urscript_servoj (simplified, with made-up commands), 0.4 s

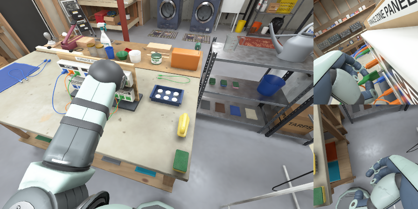R joints 167 43 4 92 34 -60 13, 462 -333 350, -19 80 -57, 59 -37 -72, 20, tips 14 17 91, 14 62 92, 5 37 62, -8 34 55. L joints 113 6 -23 74 39 -5 77, 579 574 197, 37 44 -82, 15 -90 -42, 3, tips 13 -27 90, 15 -47 91, 5 -37 53, -8 -36 47. Torso joints 826. Base. Head 21 48. Camera 128 27 678, 63 24 -74, 35 -94 0
right: servoj([2.9096, 0.7537, 0.0664, 1.6031, 0.5973, -1.0493, 0.2349])
right: rq_move(193)
right: set_thumb([0.014, 0.017, 0.091])
right: set_index([0.014, 0.062, 0.092])
right: set_middle([0.005, 0.037, 0.062])
right: set_ring([-0.008, 0.034, 0.055])
left: servoj([1.9687, 0.1078, -0.4050, 1.2987, 0.6891, -0.0828, 1.3462])
left: rq_move(246)
left: set_thumb([0.013, -0.027, 0.090])
left: set_index([0.015, -0.047, 0.091])
left: set_middle([0.005, -0.037, 0.053])
left: set_ring([-0.008, -0.036, 0.047])
set_torso([0.826])
set_base([0.000, 0.000, 0.0000])
set_head([0.3595, 0.8357])

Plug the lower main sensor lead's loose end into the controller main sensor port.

right: rq_move(192)
right: set_thumb([0.014, 0.017, 0.090])
right: set_index([0.013, 0.062, 0.092])
right: set_ring([-0.009, 0.034, 0.056])
left: servoj([1.9698, 0.1061, -0.4044, 1.2982, 0.6898, -0.0852, 1.3453])
left: rq_move(255)
left: set_thumb([0.014, -0.032, 0.088])
left: set_index([0.017, -0.041, 0.088])
left: set_ring([-0.008, -0.035, 0.048])
set_base([0.000, 0.000, 0.0001])
set_head([0.3578, 0.8357])
